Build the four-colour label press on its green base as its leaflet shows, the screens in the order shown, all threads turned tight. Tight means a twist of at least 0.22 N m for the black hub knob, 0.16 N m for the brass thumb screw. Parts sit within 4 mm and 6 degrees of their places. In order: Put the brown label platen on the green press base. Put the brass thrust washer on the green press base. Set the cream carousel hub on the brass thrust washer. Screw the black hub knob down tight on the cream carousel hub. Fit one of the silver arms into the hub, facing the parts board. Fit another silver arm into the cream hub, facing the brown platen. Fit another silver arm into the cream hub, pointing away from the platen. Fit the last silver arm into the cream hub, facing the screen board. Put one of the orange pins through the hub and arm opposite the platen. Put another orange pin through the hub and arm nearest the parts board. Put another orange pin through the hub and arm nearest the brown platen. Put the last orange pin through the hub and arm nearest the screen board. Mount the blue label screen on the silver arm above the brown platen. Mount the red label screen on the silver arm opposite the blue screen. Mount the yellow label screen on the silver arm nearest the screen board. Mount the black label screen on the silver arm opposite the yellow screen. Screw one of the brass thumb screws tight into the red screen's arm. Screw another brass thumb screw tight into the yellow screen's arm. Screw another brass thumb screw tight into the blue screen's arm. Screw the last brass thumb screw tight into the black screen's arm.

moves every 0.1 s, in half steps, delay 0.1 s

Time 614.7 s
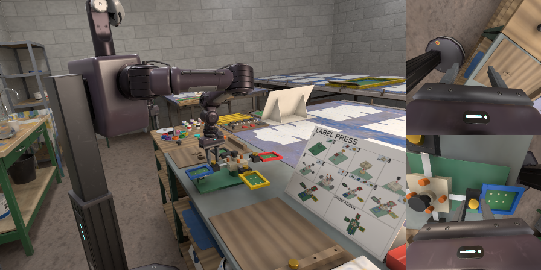C517 R502619526500600500419500441033e528521463 L419593599500600500570500571070e350502608

R500498498500390500500
R500500498500388500500
R500500498500388502500e499482510
R500500498500390500500
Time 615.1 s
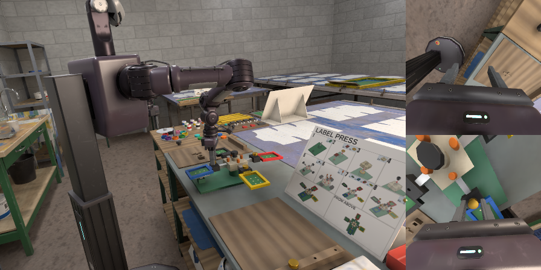C517 R502619526500600500492500400033e528517465 L419593599500600500570500571070e350502608

R498500498502390500500e498478512
R498500498500388500500
R500498498500388500500
R500500498500390500500e496478516
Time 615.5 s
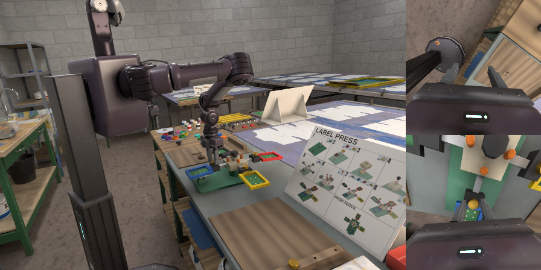C517 R502620526500600499570500429033e527512468 L419593599500600500570500571070e350502608

R500500498502390500500
R498498498502388500500e500494502
R498498498500388500500
R501502496500390500500e499504504
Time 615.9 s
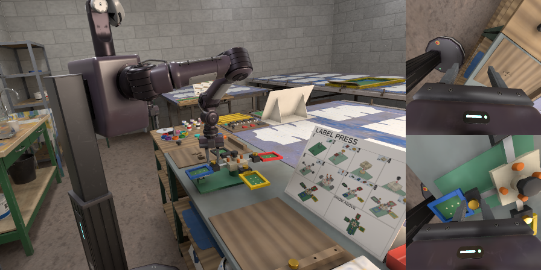C517 R502620526500600500599500516033e527508470 L419593599500600500570500571070e350502608

R500500498500388500500e500510500
R500500498500388500500e503510494
R498498498500388500500
R499500496500398500481
